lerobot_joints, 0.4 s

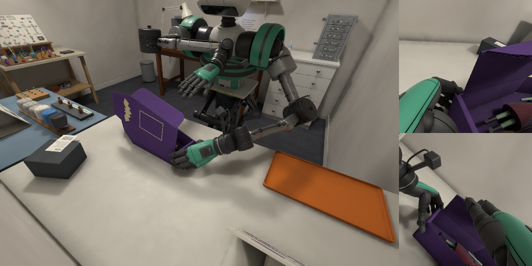R joints 104 4 -90 119 45 -113 102, 396 93 963, 28 -13 -95, 96 3 27, 28, tips 56 104 75, 26 143 96, 5 150 105, -18 145 97, -40 123 85. L joints 34 45 -27 94 94 -49 15, 556 135 834, -15 -79 -59, -98 19 0, 90, tips 15 13 122, 21 -93 126, 4 -92 126, -13 -90 122, -28 -87 110. Torso joints 197. Base. Camera 917 463 1272, -66 -47 -59, -59 80 3
{"right_j1.pos": 104.2, "right_j2.pos": 3.5, "right_j3.pos": -90.0, "right_j4.pos": 118.9, "right_j5.pos": 44.8, "right_j6.pos": -113.5, "right_j7.pos": 101.7, "right_grip.pos": 29, "right_thumb_x.pos": 56.1, "right_thumb_y.pos": 103.6, "right_thumb_z.pos": 74.6, "right_index_x.pos": 26.5, "right_index_y.pos": 143.2, "right_index_z.pos": 96.4, "right_middle_x.pos": 4.8, "right_middle_y.pos": 150.3, "right_middle_z.pos": 105.1, "right_ring_x.pos": -18.0, "right_ring_y.pos": 144.6, "right_ring_z.pos": 97.3, "right_little_x.pos": -39.8, "right_little_y.pos": 123.1, "right_little_z.pos": 85.2, "left_j1.pos": 33.6, "left_j2.pos": 45.1, "left_j3.pos": -26.8, "left_j4.pos": 94.0, "left_j5.pos": 93.8, "left_j6.pos": -48.6, "left_j7.pos": 14.6, "left_grip.pos": 94, "left_thumb_x.pos": 15.4, "left_thumb_y.pos": 12.5, "left_thumb_z.pos": 121.8, "left_index_x.pos": 21.0, "left_index_y.pos": -93.3, "left_index_z.pos": 125.7, "left_middle_x.pos": 3.8, "left_middle_y.pos": -92.2, "left_middle_z.pos": 126.0, "left_ring_x.pos": -12.6, "left_ring_y.pos": -89.8, "left_ring_z.pos": 121.7, "left_little_x.pos": -27.6, "left_little_y.pos": -87.2, "left_little_z.pos": 109.6, "t1.pos": 196.9, "forward.pos": 0.0, "left.pos": 0.0, "turn_left.pos": 0.0}

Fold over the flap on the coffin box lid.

{"right_j1.pos": 115.5, "right_j2.pos": 11.8, "right_j3.pos": -88.5, "right_j4.pos": 110.2, "right_j5.pos": 57.9, "right_j6.pos": -97.4, "right_j7.pos": 93.3, "right_grip.pos": 31, "right_thumb_x.pos": 55.9, "right_thumb_y.pos": 103.6, "right_thumb_z.pos": 74.6, "right_index_x.pos": 26.6, "right_index_y.pos": 144.0, "right_index_z.pos": 95.9, "right_middle_x.pos": 4.1, "right_middle_y.pos": 152.7, "right_middle_z.pos": 102.6, "right_ring_x.pos": -18.1, "right_ring_y.pos": 144.7, "right_ring_z.pos": 97.1, "right_little_x.pos": -39.9, "right_little_y.pos": 122.9, "right_little_z.pos": 85.5, "left_j1.pos": 33.6, "left_j2.pos": 44.8, "left_j3.pos": -27.1, "left_j4.pos": 93.3, "left_j5.pos": 93.8, "left_j6.pos": -48.7, "left_j7.pos": 14.3, "left_grip.pos": 78, "left_thumb_x.pos": 14.1, "left_thumb_y.pos": 1.4, "left_thumb_z.pos": 123.2, "left_index_x.pos": 20.5, "left_index_y.pos": -74.1, "left_index_z.pos": 125.7, "left_middle_x.pos": 3.9, "left_middle_y.pos": -83.1, "left_middle_z.pos": 125.8, "left_ring_x.pos": -12.5, "left_ring_y.pos": -87.6, "left_ring_z.pos": 121.8, "left_little_x.pos": -27.8, "left_little_y.pos": -87.2, "left_little_z.pos": 109.5, "t1.pos": 199.5, "forward.pos": 0.0, "left.pos": 0.0, "turn_left.pos": 0.0}
